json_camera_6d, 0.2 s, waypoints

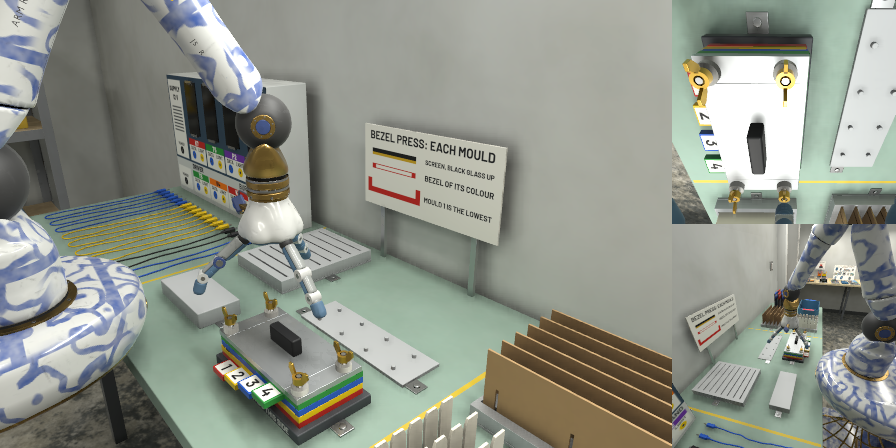R -91 100 768, 2 94 35, 99 -7 13, 142, tips 0 -109 128, 95 55 129, -95 55 129. Base. Camera 473, -2 -94 -35
{"arm": {"position": [-0.091, 0.100, 0.768], "rotation": [-0.152, -0.347, 0.925, 0.988, -0.073, 0.135], "gripper": 0.142, "thumb": [0.000, -0.109, 0.128], "index": [0.095, 0.055, 0.129], "middle": [-0.095, 0.055, 0.129]}, "base": [0.000, 0.000, 0.000]}

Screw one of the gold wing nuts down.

{"arm": {"position": [-0.089, 0.097, 0.770], "rotation": [-0.178, -0.347, 0.921, 0.984, -0.089, 0.156], "gripper": 0.142, "thumb": [0.000, -0.097, 0.138], "index": [0.088, 0.051, 0.134], "middle": [-0.088, 0.051, 0.134]}, "base": [0.000, 0.000, 0.000]}
